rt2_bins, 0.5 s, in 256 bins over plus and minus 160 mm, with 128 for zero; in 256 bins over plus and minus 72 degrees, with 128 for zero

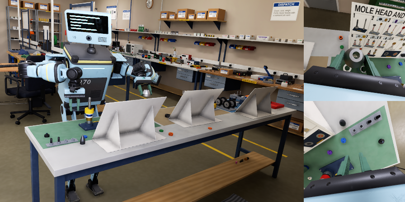R 536 -283 993, 0 1 -100, -24 -97 -1, 29. L 571 199 1062, 67 -10 -74, -15 -99 0, 57. Base. Camera 1902 -775 1438, -77 59 -25, 59 80 9

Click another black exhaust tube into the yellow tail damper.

0 167 69 73 129 128 41 189 128 128 128 128 128 128 145 128 128 128
